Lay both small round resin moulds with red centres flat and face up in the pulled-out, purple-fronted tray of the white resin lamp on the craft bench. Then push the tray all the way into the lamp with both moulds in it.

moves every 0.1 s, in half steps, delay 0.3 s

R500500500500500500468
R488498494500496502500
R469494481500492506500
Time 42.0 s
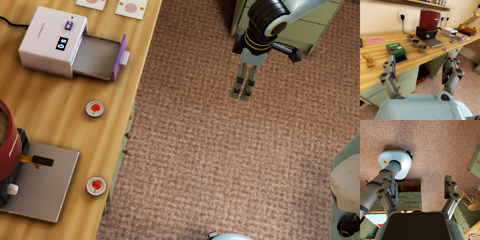C562 R566738415500600500518500598104e635659447 L500755247434514574573491568104e608710196

R451492470498488512500
R432490457497482516500
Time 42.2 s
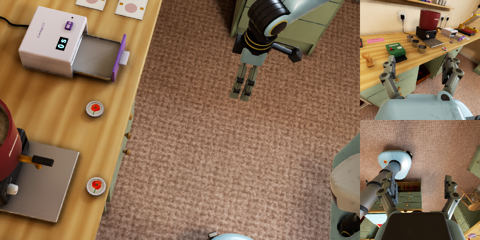C562 R565738414499600500517500599098e637664446 L500755247434514574573491568104e607710196

R416488447497480518500
R406484440499478520500
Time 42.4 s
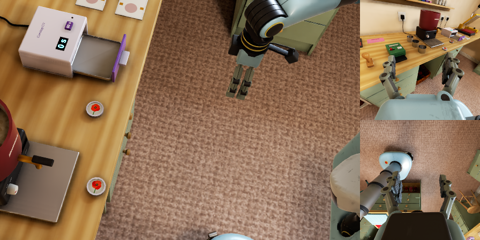C562 R561738412496600499514502599080e638672442 L500755247434514574573491568104e607710196

R404484440499478520500
R406484440499480518500
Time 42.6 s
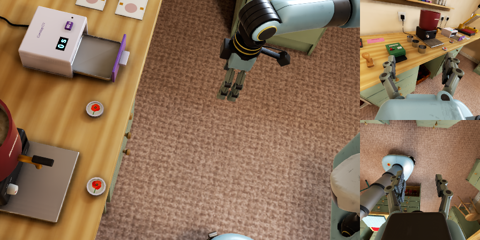C562 R551736406489599496505504600072e632698428 L500755247434514573573491568104e608710196

R406482442499480516500
R406482442499480516500
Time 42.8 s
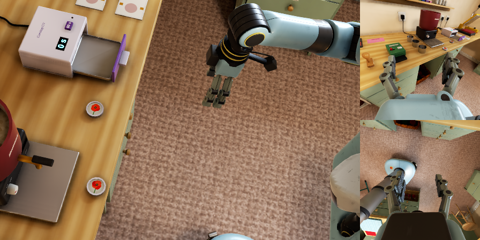C562 R541734400482598495496505600072e623711414 L500755247434514573573491568104e608710196

R408484443499480516500
R408484443499480514500
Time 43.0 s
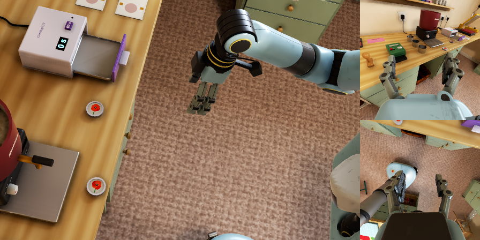C562 R531732394476597492489505599072e612719401 L500755247434514573573491568104e608710196

R408482443500478512500
R408482443502478512500
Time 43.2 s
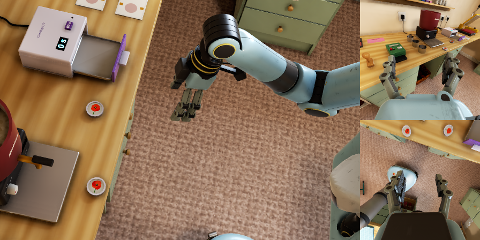C562 R521731387472595490481505598072e602722390 L500755247434514573573491568104e608710196

R408482443502478510500
R410484443502476508500
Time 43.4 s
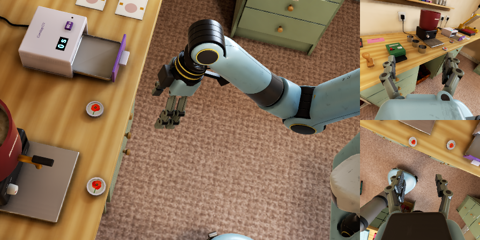C562 R511729381469594487473504596072e592721380 L500755247434514573573491568104e608710196

R416484447502476508500
R433486459502482506500
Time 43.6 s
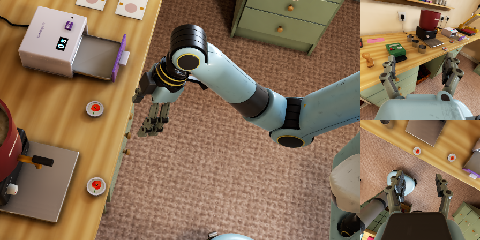C562 R501727375467593485465503594072e584719372 L500755247434514573573491568104e608710196

R455490472502488504500
R479494485
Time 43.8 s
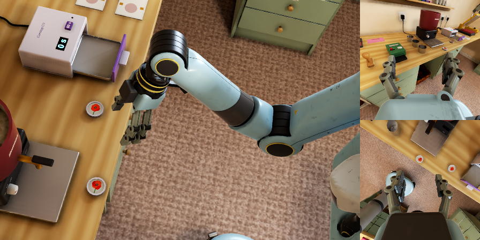C562 R491726369467593482456501590072e576716366 L500755247434514573573491568104e608710196

R494498496500498502500
hold
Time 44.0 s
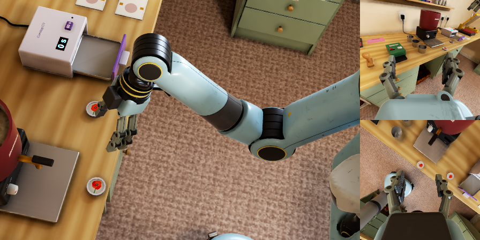C562 R486725366467592481452500588072e572713363 L500755247434514573573491568104e608710196

hold
hold
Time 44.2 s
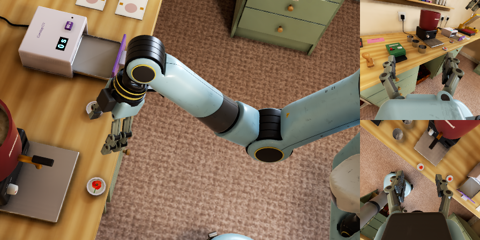C562 R485725365466592481451500587072e571713363 L500755247434514574573491568104e608710196

R500504502 L500504500
R502514502e500516502 L500514500e500514500
R502524500e500528500 L502524500e500526498
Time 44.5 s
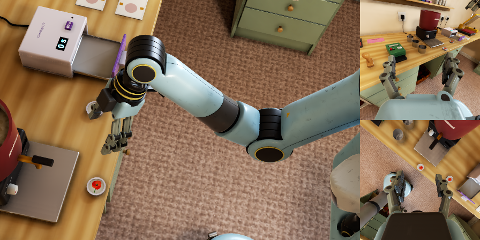C562 R485725365466592481451500587072e572713363 L500755247434514574573491568104e607710196

R500534500e500536500 L500532500e502534496
R500540500e500540500 L500540500e500540500
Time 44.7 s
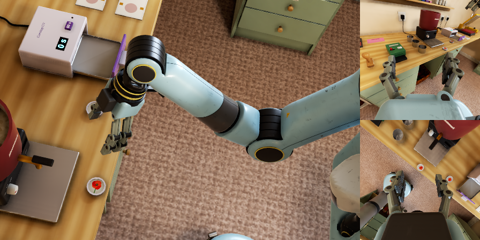C562 R485725366466592481451500587072e572714363 L500756247434514574573491568104e607711196

R500548500e502544500 L500548500e498546504
R500552500e504546500 L500552500e498546506
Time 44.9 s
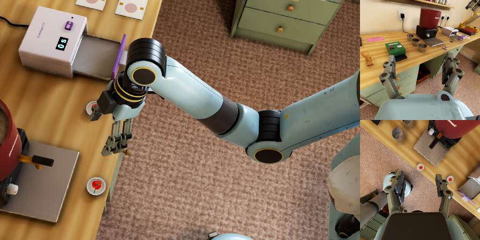C562 R485729366466592481451500587072e572718363 L500759247434514574573491568104e607715196

R500546500e502544500 L500546500e500544502
R502544500e502544500 L502544500e500542500
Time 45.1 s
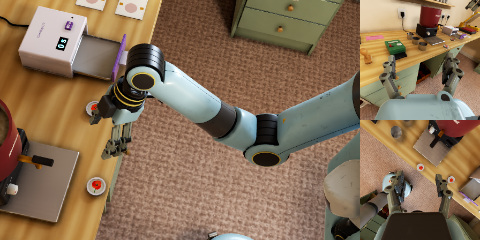C562 R485734365466592481451500587072e572723363 L500764247434514574573491568104e607720196

R502540500e500542500 L502540500e500540498
R502540500e500542500 L502538500e500540498
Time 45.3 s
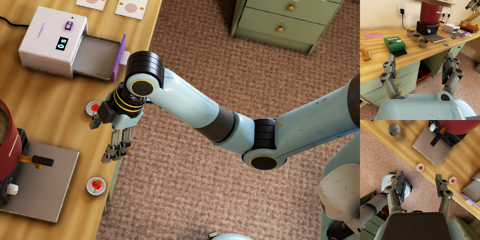C562 R485740365466592481451500587072e572728363 L500770247434514573573491568104e607725197

R500540500e500542500 L500540500e500540500
R500540500e498542500 L500540500e500540500
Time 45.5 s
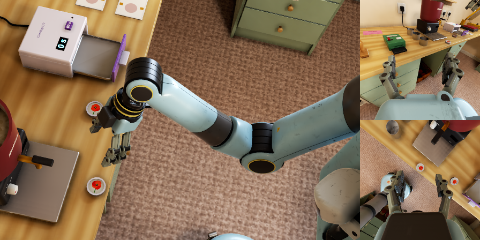C562 R485743366466592481451500587072e572730363 L500773247434514574573491568104e607727197

R500540500e498542500 L500540500e500540500
R500538500e498542500 L502540500e500540498
